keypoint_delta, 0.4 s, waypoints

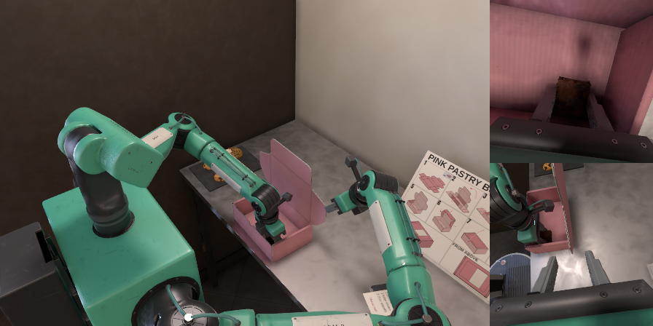R 209 844 882, -35 77 54, 84 0 55, 45. L 25 1062 950, 10 99 8, 52 1 -85, 48. Base. Camera 1083, -4 61 79, 100 7 0

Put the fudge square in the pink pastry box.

R500500501499500499499500499 L499501501507500489495500509 B501500500
